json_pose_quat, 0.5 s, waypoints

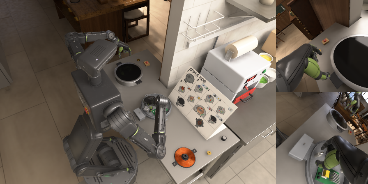R 342 -45 42, 0 2 -100, -1 100 2, 25, tips 15 19 124, 15 75 126, 6 43 74, -10 41 65, -22 39 59. L 442 464 113, -4 -19 -98, -98 19 1, 47, tips 15 -4 124, 15 -90 125, 6 -44 74, -10 -41 66, -21 -39 59. Base. Camera -174 -710 1205, 35 54 -76, 85 -52 2
{"right": {"position": [0.342, -0.045, 0.042], "rotation": [0.002, -0.003, 1.000, 0.009], "gripper": 0.025, "thumb": [0.015, 0.019, 0.124], "index": [0.015, 0.075, 0.126], "middle": [0.006, 0.043, 0.074], "ring": [-0.010, 0.041, 0.065], "little": [-0.022, 0.039, 0.059]}, "left": {"position": [0.442, 0.464, 0.113], "rotation": [0.076, 0.635, -0.767, 0.058], "gripper": 0.047, "thumb": [0.015, -0.004, 0.124], "index": [0.015, -0.090, 0.125], "middle": [0.006, -0.044, 0.074], "ring": [-0.010, -0.041, 0.066], "little": [-0.021, -0.039, 0.059]}, "base": [0.000, 0.000, 0.000]}

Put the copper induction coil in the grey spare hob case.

{"right": {"position": [0.344, -0.118, 0.085], "rotation": [0.001, -0.002, 1.000, 0.009], "index": [0.015, 0.074, 0.126], "ring": [-0.010, 0.041, 0.066]}, "left": {"position": [0.443, 0.464, 0.113], "gripper": 0.048, "thumb": [0.015, -0.005, 0.124]}}
